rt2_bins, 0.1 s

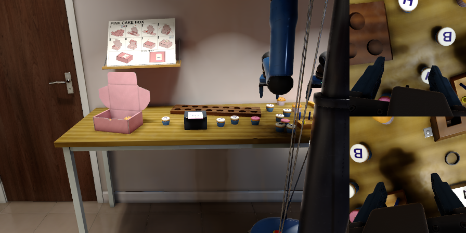R 382 5 132, 30 7 -95, 22 -97 0, 76. L 378 240 134, 30 -6 -95, -19 -98 0, 76. Base. Camera -1121 238 493, 89 34 -31, 35 -94 -4

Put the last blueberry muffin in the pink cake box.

0 145 136 126 129 126 139 49 145 123 127 128 124 132 50 128 128 128
